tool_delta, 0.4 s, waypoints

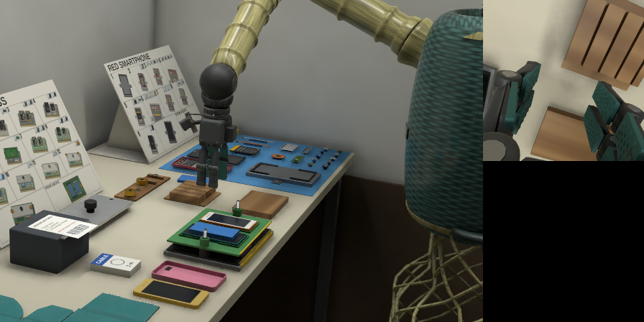R -30 614 1839, -1 100 0, 28 0 96, 60. Base. Camera 1494, 2 30 95, 100 -7 0

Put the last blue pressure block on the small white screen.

R565650525500500496500 B500500500
